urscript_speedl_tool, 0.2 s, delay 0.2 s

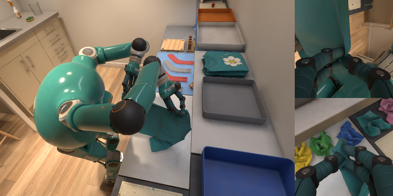R 108 553 455, 50 74 -45, -68 1 -73, 0, tips 0 -6 146, 12 7 147, -12 5 146. L -140 539 573, -31 67 -67, -29 -74 -61, 0, tips 0 4 145, 12 -7 147, -12 -7 147. Base. Camera 877, -5 71 70, 100 7 0

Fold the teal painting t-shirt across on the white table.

speedl(in_tool([-0.079, -0.074, 0.032, 0.03, 0.03, -0.01]), a=5) # right
rq_move(254) # right
set_thumb([0.000, 0.000, 0.000]) # right
set_index([0.000, 0.000, 0.000]) # right
set_middle([0.000, 0.000, 0.000]) # right
speedl(in_tool([-0.014, -0.106, -0.011, -0.02, -0.03, 0.03]), a=5) # left
rq_move(255) # left
set_thumb([0.000, 0.000, 0.000]) # left
set_index([0.000, 0.000, 0.000]) # left
set_middle([0.000, 0.000, 0.000]) # left
set_base([0.000, 0.000, 0.00])
